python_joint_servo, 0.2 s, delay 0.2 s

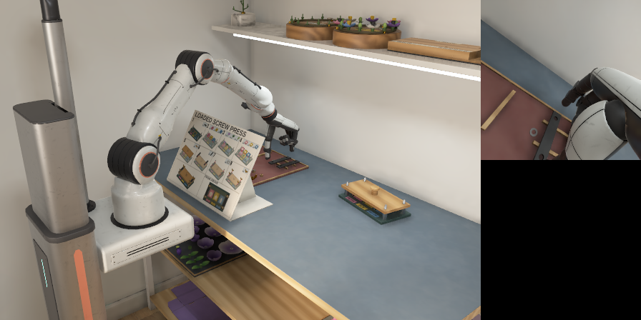R joints -16 46 76 -34 28 33, 822 201 57, 1 0 -100, 100 -3 1, 77, tips 21 -1 177, 21 134 178, 9 62 105, -14 57 94, -30 56 85. Torso joints 516. Base. Camera -478 -1168 799, 57 72 -38, 78 -62 -1
arm.servo_j([-0.283, 0.805, 1.328, -0.594, 0.486, 0.569])
arm.gripper.move(0.077)
arm.move_thumb(0.021, -0.001, 0.177)
arm.move_index(0.021, 0.134, 0.178)
arm.move_middle(0.009, 0.062, 0.105)
arm.move_ring(-0.014, 0.057, 0.094)
arm.move_little(-0.030, 0.056, 0.085)
torso.move(0.516)
base.move(0.000, 0.000, 0.000)

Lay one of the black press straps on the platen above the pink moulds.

arm.servo_j([-0.282, 0.809, 1.336, -0.601, 0.473, 0.583])
arm.move_thumb(0.021, -0.001, 0.176)
arm.move_index(0.021, 0.133, 0.178)
